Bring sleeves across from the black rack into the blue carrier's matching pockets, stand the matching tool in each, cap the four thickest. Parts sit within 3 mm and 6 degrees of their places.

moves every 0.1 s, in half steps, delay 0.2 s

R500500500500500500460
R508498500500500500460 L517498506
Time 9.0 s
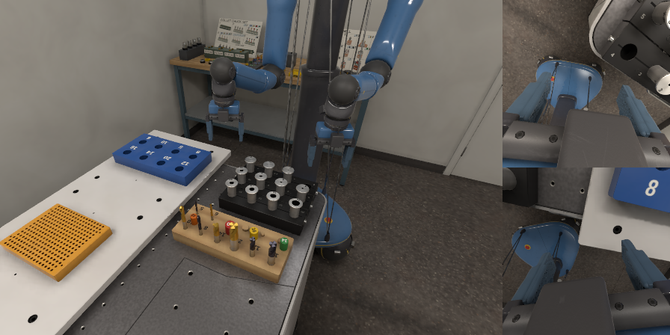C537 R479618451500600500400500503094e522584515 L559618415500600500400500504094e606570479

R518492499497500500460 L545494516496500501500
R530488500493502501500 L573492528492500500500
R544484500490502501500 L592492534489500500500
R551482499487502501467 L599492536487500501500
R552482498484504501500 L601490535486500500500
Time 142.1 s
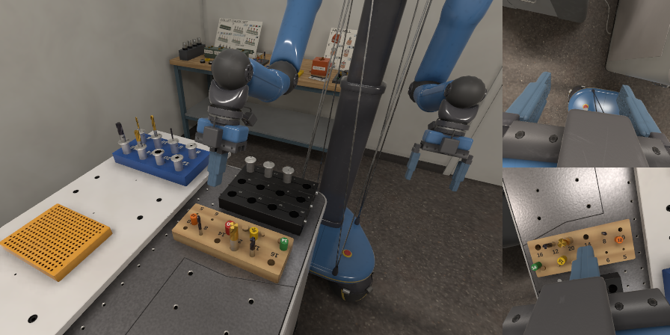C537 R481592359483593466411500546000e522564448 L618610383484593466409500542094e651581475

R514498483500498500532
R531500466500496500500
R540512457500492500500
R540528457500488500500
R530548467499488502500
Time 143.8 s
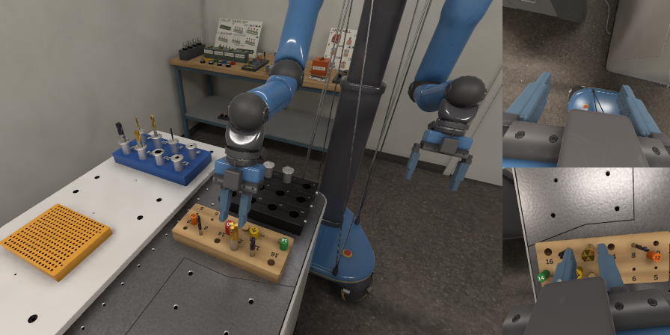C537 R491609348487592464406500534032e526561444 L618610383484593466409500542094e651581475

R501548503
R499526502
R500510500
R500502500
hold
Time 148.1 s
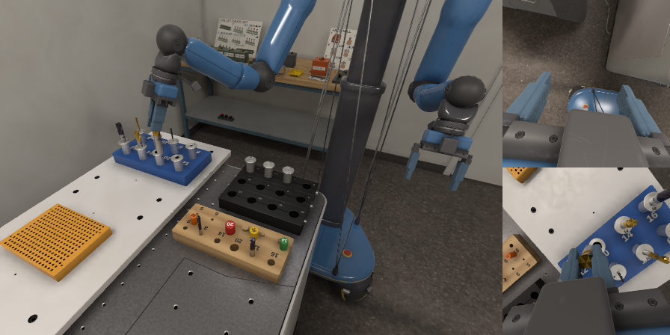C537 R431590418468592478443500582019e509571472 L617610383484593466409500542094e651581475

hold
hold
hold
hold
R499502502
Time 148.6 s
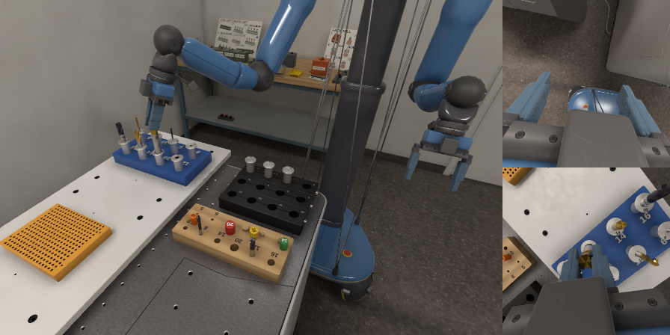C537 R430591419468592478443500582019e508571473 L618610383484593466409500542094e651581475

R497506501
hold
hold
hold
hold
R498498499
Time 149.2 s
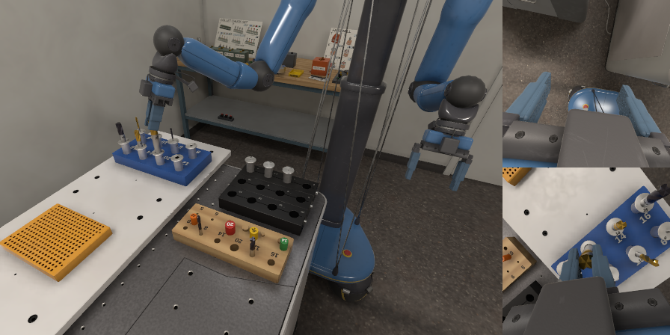C537 R430591420468592478443500582019e508571473 L618610383484593466409500542094e651581475

R500494500
R500492500
hold
hold
hold
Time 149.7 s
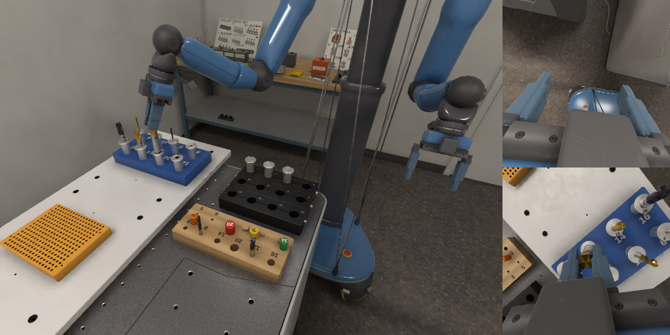C537 R429590419468592478443500582019e507571473 L617610383484593466409500542094e651581475

hold
hold
R502504501
R503508499
R503506499
hold
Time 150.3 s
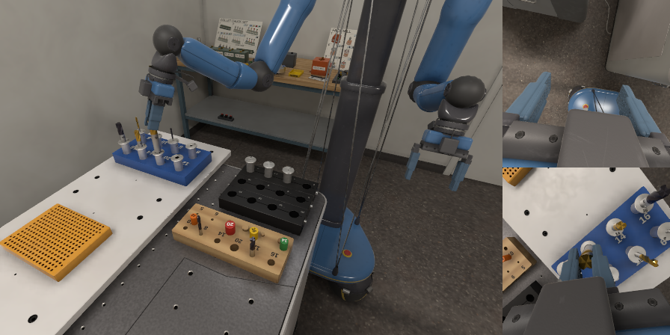C537 R429591419468592478443500582019e508571473 L617610383484593466409500542094e651581475

hold
hold
R500498500
R500494500
R497492501
hold
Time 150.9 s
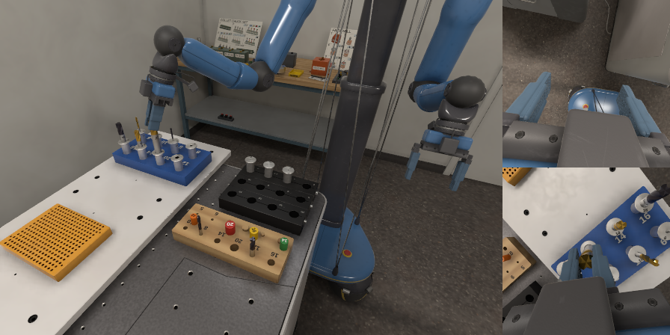C537 R430591419468592478443500582019e508571473 L617610383484593466409500542094e651581475

R502496501
hold
hold
hold
R500504500
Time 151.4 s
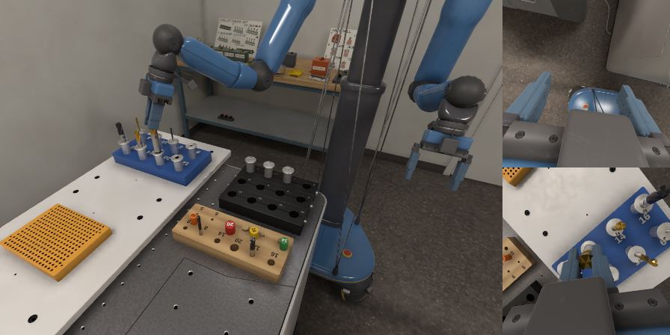C537 R429590419468592478443500582019e507571473 L617610383484593466409500542094e651581475

R501508498
R503506499
hold
hold
hold
R501516503
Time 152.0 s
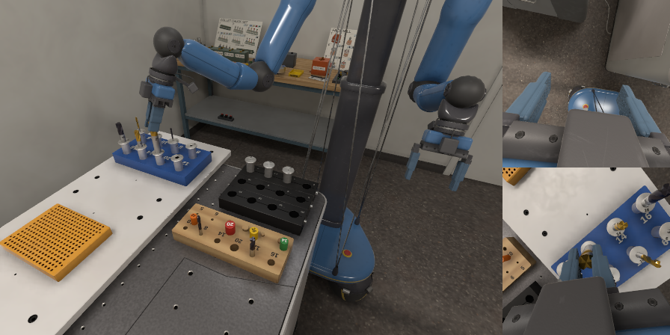C537 R430592419468592478443500582019e508571473 L617610383484593466409500542094e651581475

R501532503
R502530501
R502516501
R502506501
hold
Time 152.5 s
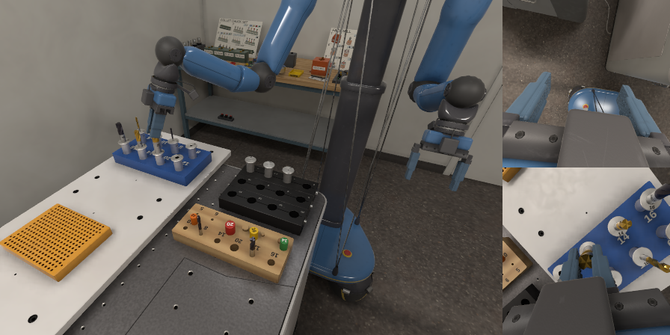C537 R430597419468592478443500582019e509572475 L617610383484593466409500542094e651581475

hold
R500500500500500500511
hold
hold
hold
hold
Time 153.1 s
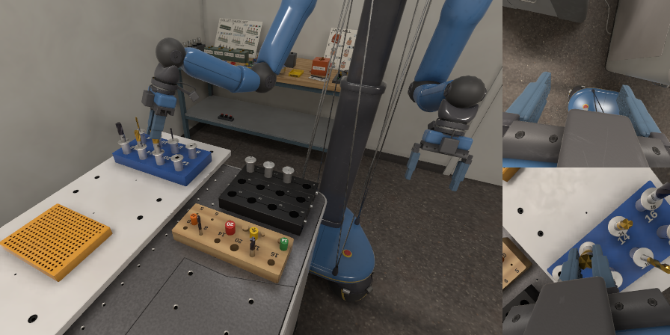C537 R430598419468592478443500582019e510572475 L618610383484593466409500542094e651581475

hold
R500478500
R500440500
R506424492500498500500
R517434475500494500500
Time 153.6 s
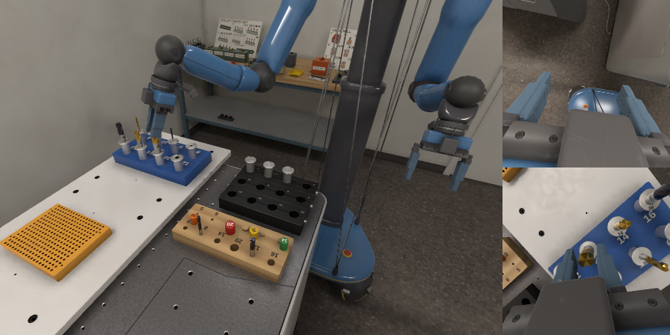C537 R430594419468592478443500582030e509572474 L617610383484593466409500542094e651581475

R530458453500490500500
R545482429500488500500
R555496414500486500500
R557498411500484500500
R559500412500484500500
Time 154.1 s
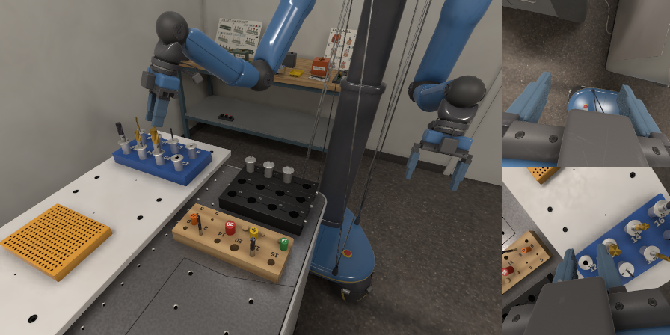C537 R438582407470592475437500578030e507568468 L617610383484593466409500542094e651581475

R558500413500484500500
R556500412500482500500
R558500413500480500500
R558506413498480499500
R556520415498482499500
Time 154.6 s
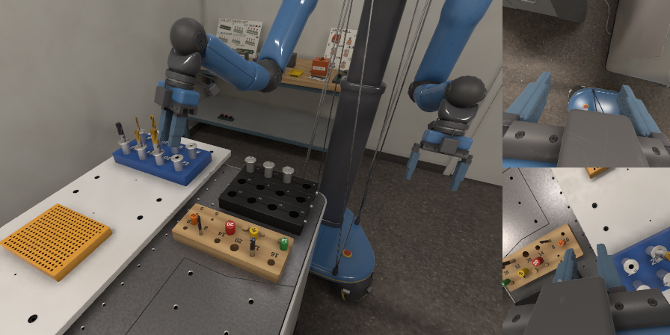C537 R453582383474592472425499566030e512565457 L617610383484593466409500542094e651581475

R548540424500484500500
R542562436500484500500
R531578451498486499500
R522590469498488499500
R511588484499490502500
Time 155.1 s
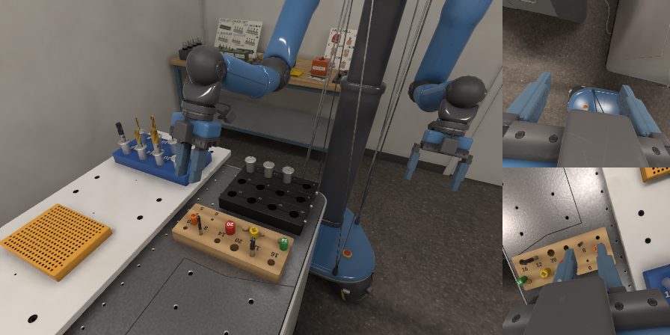C537 R467593362480592468415500553030e516561448 L618610383484593466409500542094e651581475

R505574493499492502500
R501548498
R499520502
hold
hold
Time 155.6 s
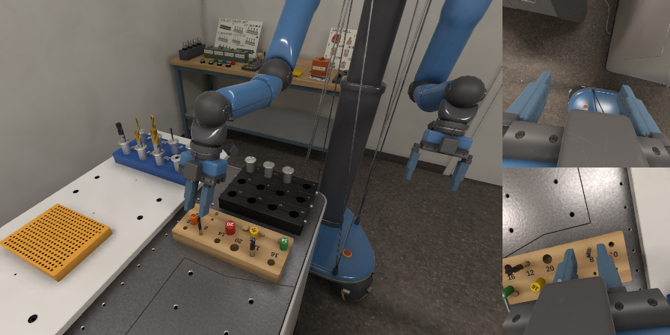C537 R469612358482592466412500547030e518562448 L617610383484593466409500542094e651581475

hold
R500528500500500500492
R500552500
R500546500
R500526500
R500512500
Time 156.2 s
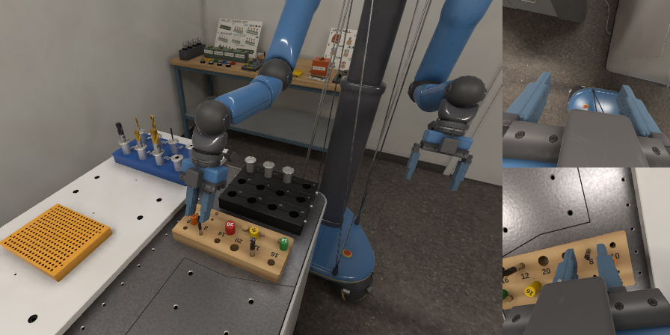C537 R469618358481592466412500547030e518562448 L618610383484593466409500542094e651581475

hold
hold
hold
hold
R499500502500500500478
hold
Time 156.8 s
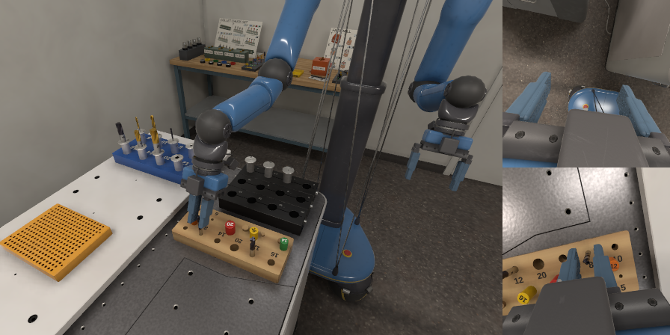C537 R469622358481592466412500547022e518562448 L618610383484593466409500542094e651581475

hold
hold
hold
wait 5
R500456500500502500500
R499412504
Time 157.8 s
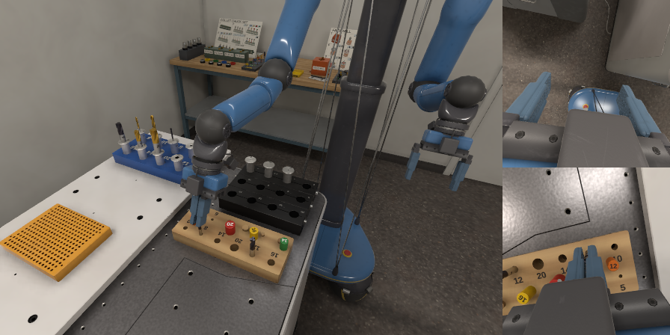C537 R469622358482592466412500547006e518562448 L618610383484593466409500542094e651581475

R496400524500506500500
R491408545501512498500
R485424567501516498500
R479442587500516500500
R475464602502518501500
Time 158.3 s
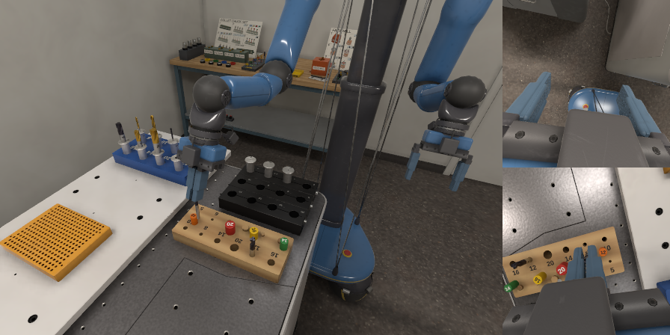C537 R468602363480592467415500552006e518564451 L618610383484593466409500542094e651581475

R475478609503520499500
R475488609501522498500
R475494609501522498500
R476500612502520501500
R476502612502520501500
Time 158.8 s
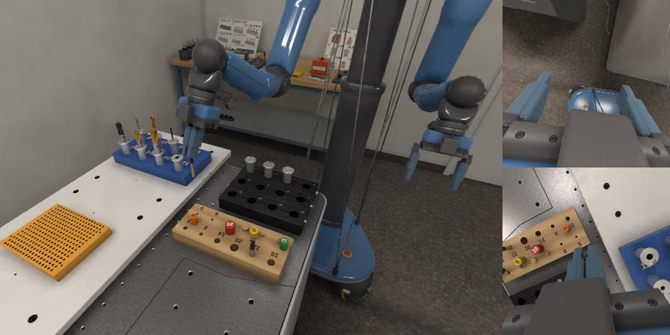C537 R462592390475592471425501566006e520573465 L617610383484593466409500542094e651581475

R476502612501518498500
R475504607501514498500
R479508590502510501500
R485508567502506501500
R492504536
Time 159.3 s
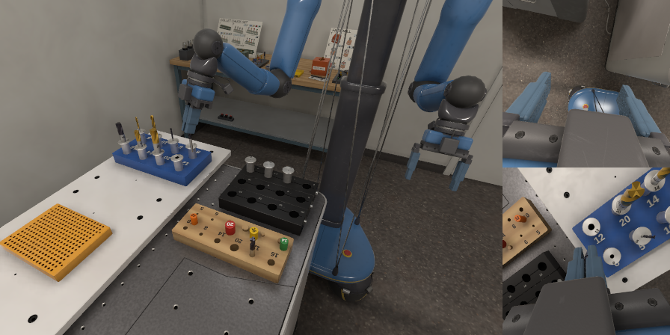C537 R455592419471592475437501578006e524579480 L618610383484593466409500542094e651581475

R498502510
hold
hold
hold
hold
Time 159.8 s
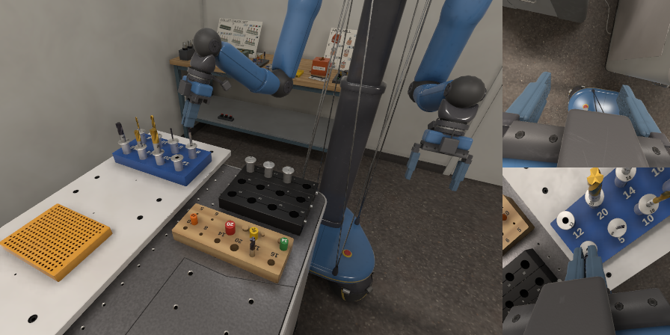C537 R453594429470592477439500579006e526580484 L618610383484593466409500542094e651581475

hold
hold
R498504499
R499510497
hold
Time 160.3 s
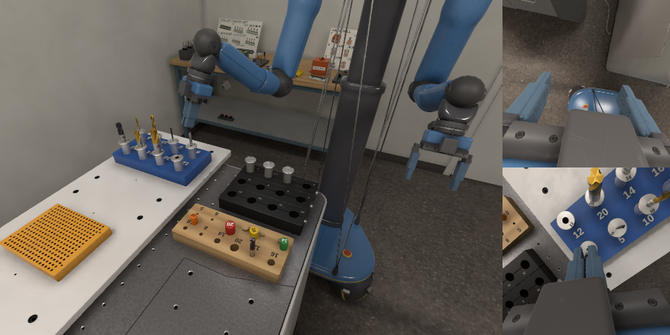C537 R453594429470592477439500579006e526580484 L617610383484593466409500542094e651581475

hold
R500506500
hold
R500504500
R500500500
R500496500
R500494500
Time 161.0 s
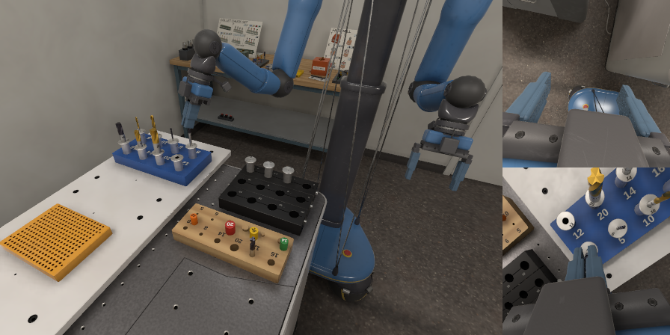C537 R453594428469592477439500579006e526580484 L618610383484593466409500542094e651581475

hold
hold
hold
hold
R500504500
R501510498
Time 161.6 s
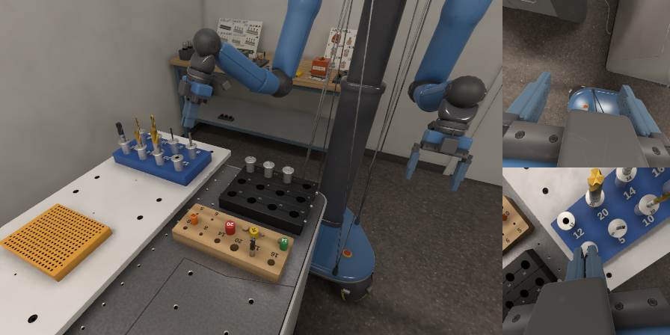C537 R453594428470592477439500579006e525580484 L618610383484593466409500542094e651581475

R501508498
hold
hold
R501518503
R501534503
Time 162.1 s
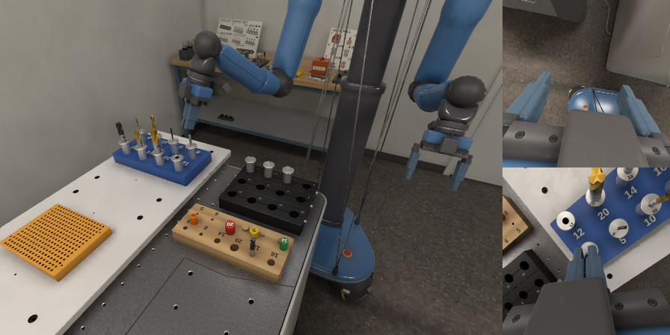C537 R453595428470592477439500579006e526580484 L617610383484593466409500542094e651581475

R500530500
R500518500
R502508501
hold
hold
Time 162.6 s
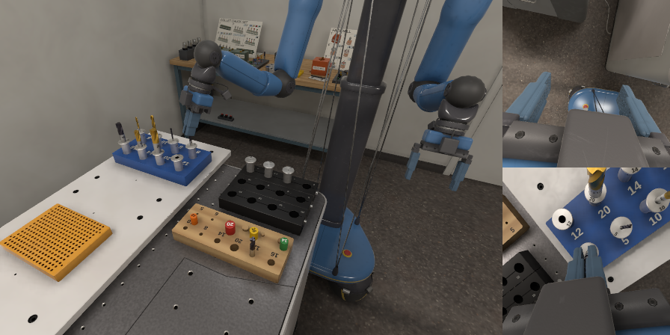C537 R453601428470592477439500579006e528581486 L617610383484593466409500542094e651581475

R500502500500500500517
hold
hold
hold
hold
hold
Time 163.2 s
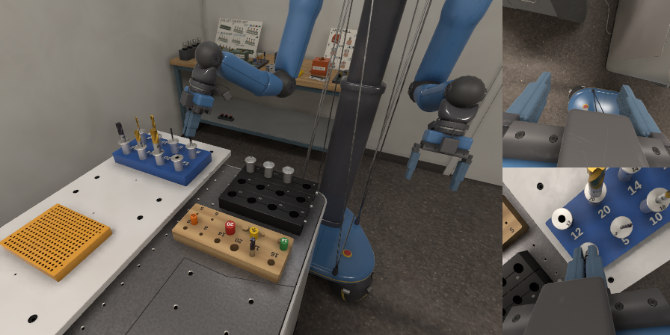C537 R453602428469592476439500579013e529581486 L618610383484593466409500542094e651581475

R500492500
R500468500
R500446500
R503444495
R509454484501496498500
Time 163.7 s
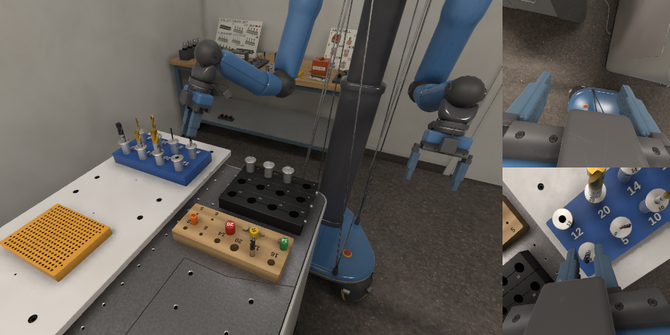C537 R453599428469592476439500579023e528581486 L618610383484593466409500542094e651581475

R524472458501492498500
R538484431500490500500
R548492414500488500500
R552496407500484500500
R554500408500482500500
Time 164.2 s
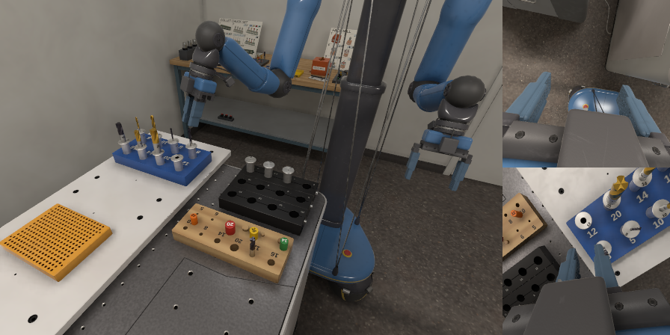C537 R458588420471592475435500576023e524579479 L617610383484593466409500542094e651581475

R551498409498482499500
R552498407498480499500
R552500407498478499500
R554500408500478500500
R554500408500478500500
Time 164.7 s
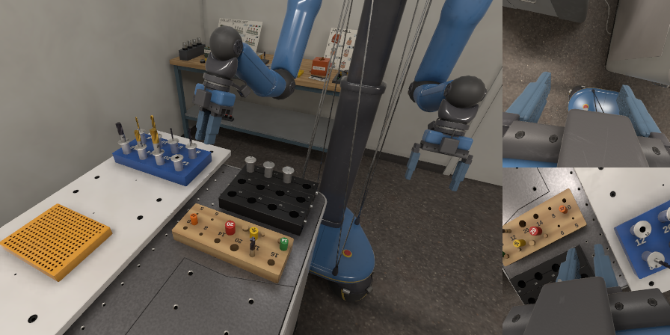C537 R472588394475592471424500564023e525575468 L618610383484593466409500542094e651581475

R552502407497478501500
R551506409497478501500
R551514412500480500500
R551522412500480500500
R548536416498482499500
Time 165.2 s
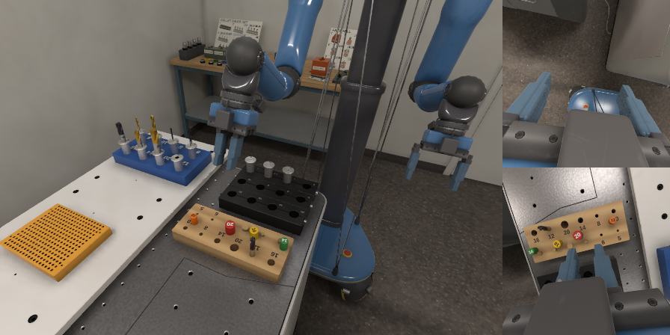C537 R487589368482592466412500547023e527569454 L618610383484593466409500542094e651581475

R542552425498482499500
R534570441498484499500
R525580457498488499500
R513574475497492501500
R505558489
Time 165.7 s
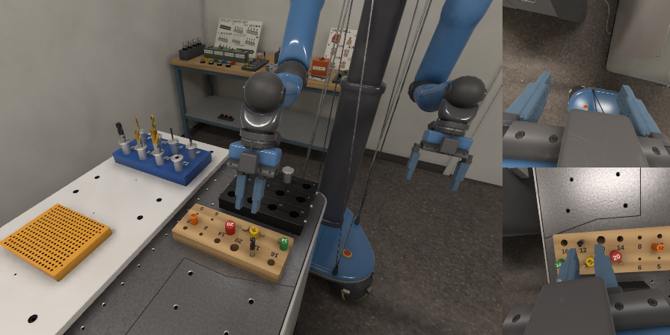C537 R500601347488593464405500532023e529562443 L618610383484593466409500542094e651581475

R500534500500498500500
hold
hold
hold
R500528500
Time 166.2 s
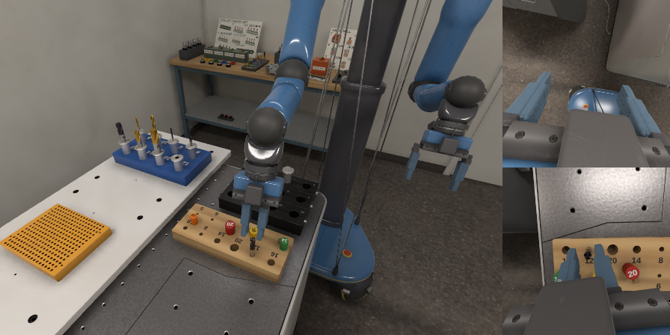C537 R501614343489592463404500528023e530561441 L617610383484593466409500542094e651581475

R500552500
R500546500
R500526500
R500512500
hold
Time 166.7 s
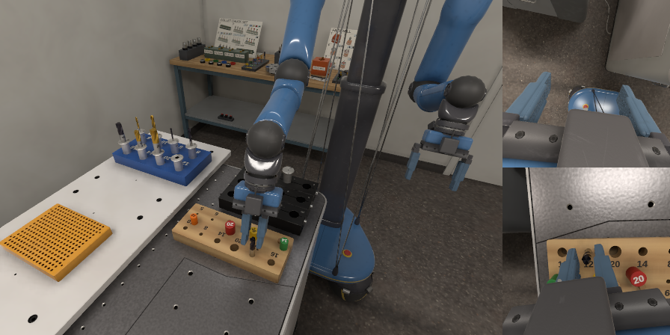C537 R501622343489593463404500528023e530560441 L618610383484593466409500542094e651581475

hold
R502500501500500500476
hold
R500500500
hold
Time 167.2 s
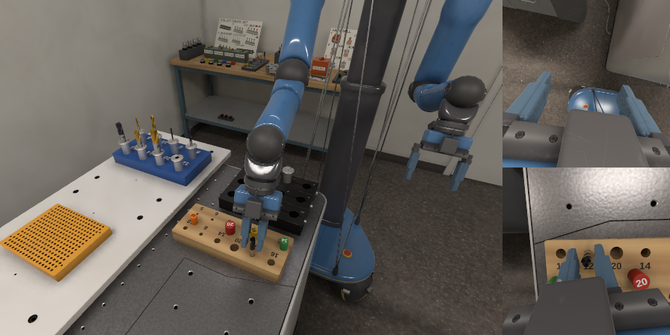C537 R502624343489592463404500528023e530560441 L618610383484593466409500542094e651581475

hold
hold
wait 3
R500468500
R499436502
R493416510500504500500
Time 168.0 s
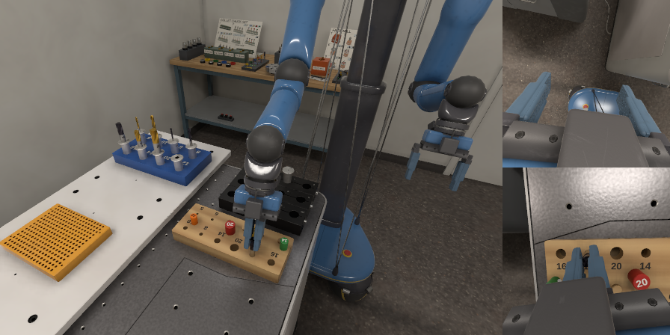C537 R502624343490592463404500528011e530560441 L618610383484593466409500542094e651581475

R484410523500510500500
R467418540500514500500
R454432556500516500500
R442452569500518500500
R434466578500520500500
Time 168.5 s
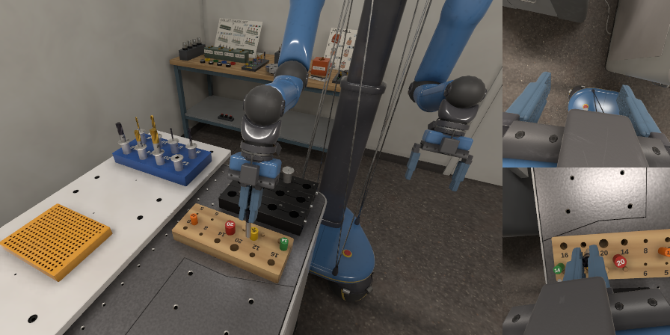C537 R498603348487592464406500534011e529563444 L618610383484593466409500542094e651581475

R433482583501522498500
R432490584502522501500
R432496584502524501500
R432500584500524500500
R432500584500522500500
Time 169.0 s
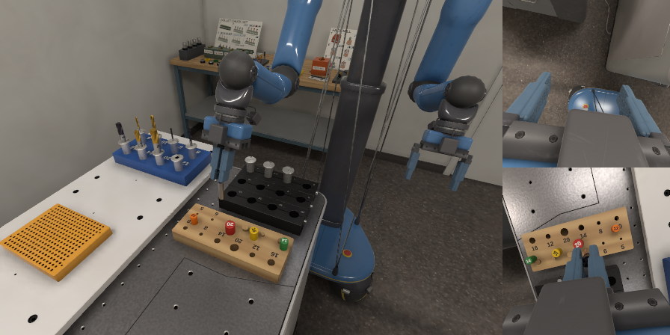C537 R481594369481592466414500550011e525569455 L617610383484593466409500542094e651581475

R432500584502522501500
R432500584502520501500
R433502583500518500500
R433502583500516500500
R437502580502514501500
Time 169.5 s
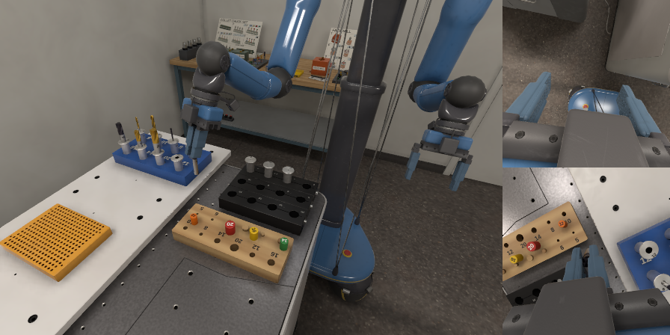C537 R462594392474592471426500567011e521574466 L617610383484593466409500542094e651581475

R447504566502510501500
R461508549500506500500
R480504525
R495500507
R500498500
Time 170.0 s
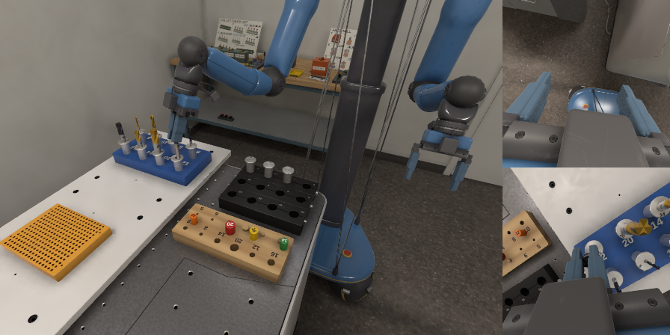C537 R446596411471592474434500575011e517575474 L617610383484593466409500542094e651581475

hold
hold
hold
hold
R500500500
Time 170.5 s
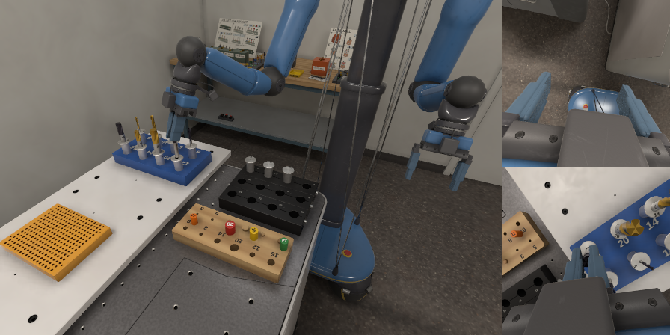C537 R446596412471592474434500575011e517575475 L618610383484593466409500542094e651581475

R499504497
R499510497
hold
hold
hold
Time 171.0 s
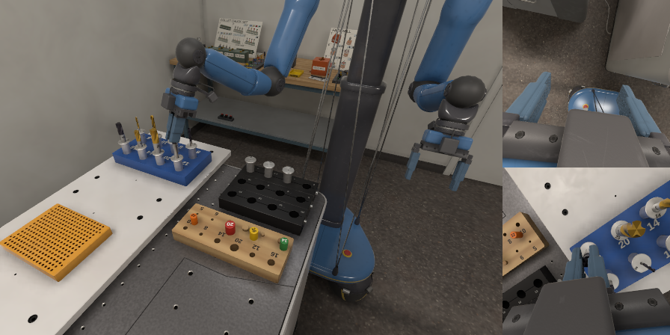C537 R445596412471592474434500575011e517575475 L618610383484593466409500542094e651581475

hold
R500500500
R502494501
hold
R500496500
hold
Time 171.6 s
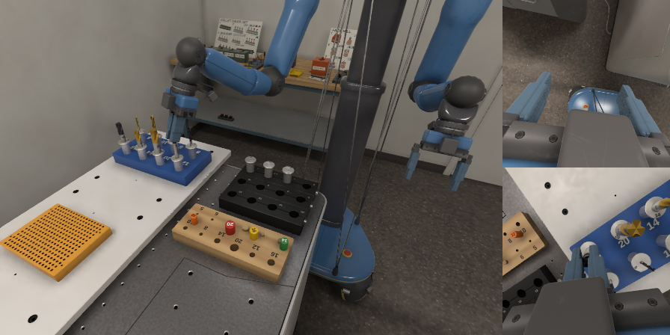C537 R446596412471592474434500575011e517575475 L617610383484593466409500542094e651581475

hold
hold
R500506500
R500510500
R502506501
hold
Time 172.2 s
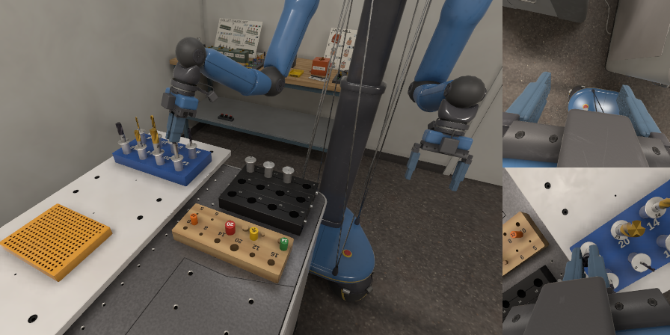C537 R445596412471592474434500575011e517575474 L617610383484593466409500542094e651581475

hold
hold
R500500500
R499494502
hold
R500496500
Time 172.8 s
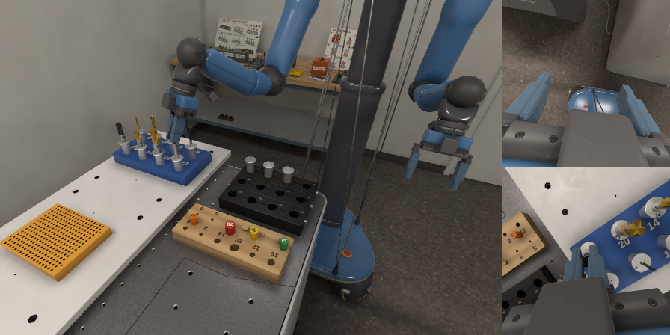C537 R446596412471592474434500575011e517576475 L618610383484593466409500542094e651581475

hold
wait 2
R502504501
R503510499
hold
hold
